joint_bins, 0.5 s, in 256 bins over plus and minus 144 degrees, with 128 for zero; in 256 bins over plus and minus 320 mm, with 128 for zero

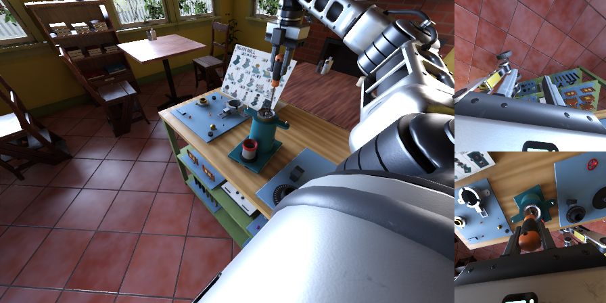R joints 100 75 -80 67 -95 110 -96, 411 -560 1128, 0 1 -100, -100 4 0, 33. L joints 69 62 -68 124 -96 99 -60, 359 240 1004, -1 0 -100, 87 -50 -1, 52. Torso joints 468. Base. Head -42 47. Camera 99 -53 1341, 51 -46 -73, -67 -74 0

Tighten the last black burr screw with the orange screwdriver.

130 127 129 130 128 131 116 48 128 128 128 128 128 128 128 120 128 128 128 128 128 128
